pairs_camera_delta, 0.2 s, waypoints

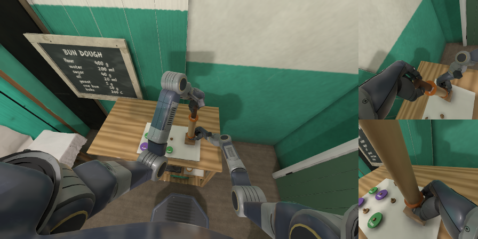R 82 113 864, -74 42 52, -4 -81 58, 10, tips 15 30 124, 15 66 125, 6 45 63, -10 42 56, -22 42 51. L 78 -54 630, 0 58 81, -74 55 -39, 21, tips 16 -28 124, 21 -64 126, 4 -64 125, -12 -58 122, -27 -60 109. Base. Head 8 54. Camera 840, 0 -59 -81

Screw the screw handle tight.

R: position x=+0 y=+0 z=+0 rotation rx=+0.0 ry=+0.0 rz=+0.0 grip=-10 thumb thumb_x=+4 thumb_y=+35 thumb_z=-17 index index_x=+8 index_y=-38 index_z=-19 middle middle_x=+0 middle_y=-1 middle_z=+1 ring ring_x=+0 ring_y=+0 ring_z=+0 little little_x=+0 little_y=+0 little_z=+0 | L: position x=-2 y=+2 z=-1 rotation rx=-0.5 ry=+15.2 rz=+21.1 grip=-15 thumb thumb_x=+0 thumb_y=-7 thumb_z=-2 index index_x=+0 index_y=+6 index_z=-2 middle middle_x=+1 middle_y=+2 middle_z=-1 ring ring_x=+0 ring_y=+0 ring_z=+0 little little_x=+0 little_y=+0 little_z=+0 | base forward=+0 left=+0 turn_left=+0.0
